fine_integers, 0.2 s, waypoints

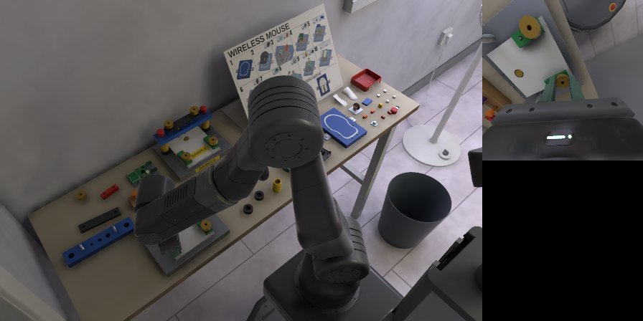R 347 270 59, 0 0 -100, -92 38 0, 25. Base. Camera -125 396 945, 51 -38 -77, -62 -79 -2
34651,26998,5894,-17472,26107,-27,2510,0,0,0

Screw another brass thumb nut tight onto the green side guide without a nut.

34627,26994,5848,-17337,26207,-36,4010,4,-10,-2
